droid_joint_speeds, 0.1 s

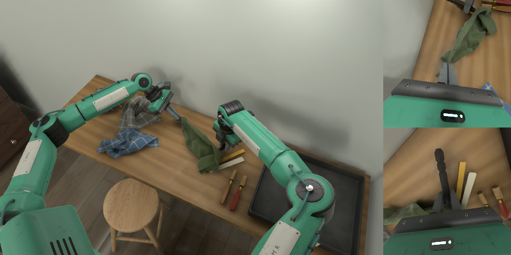R joints 100 15 -110 72 -75 77 -103, 696 -61 48, 0 0 -100, -42 -91 0, 18. L joints 74 38 -70 70 110 -70 -66, 737 178 58, 8 -68 -73, -100 -2 -8, 2. Torso joints 575. Base. Camera 133 -191 927, 53 26 -80, 44 -90 0

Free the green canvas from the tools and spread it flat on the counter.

[0.00, 0.00, 0.00, 0.00, 0.00, 0.00, 0.00, 1.00, 0.00, -0.01, 0.01, -0.04, 0.01, -0.02, -0.03, 1.00, 0.000, 0.000, 0.000, 0.00]
